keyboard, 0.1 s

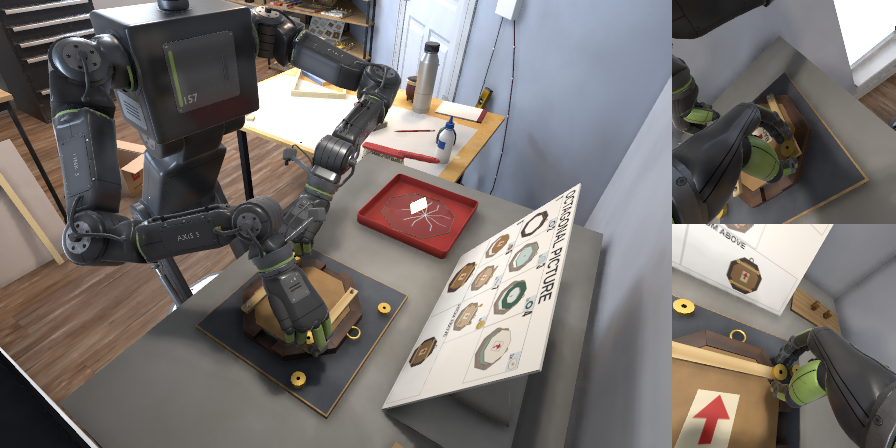R -27 575 393, 0 100 0, 64 0 -77, 27, tips 15 26 124, 24 67 125, 6 68 125, -10 40 59, -22 40 53. L -64 575 591, 0 100 0, 60 0 80, 27, tips 15 -26 124, 25 -68 125, 6 -67 125, -10 -41 58, -22 -41 53. Base. Camera 632, 2 64 77, 100 -4 0

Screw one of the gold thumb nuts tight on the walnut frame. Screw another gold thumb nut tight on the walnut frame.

R> f1 q7 index 0 1 0 L> q8
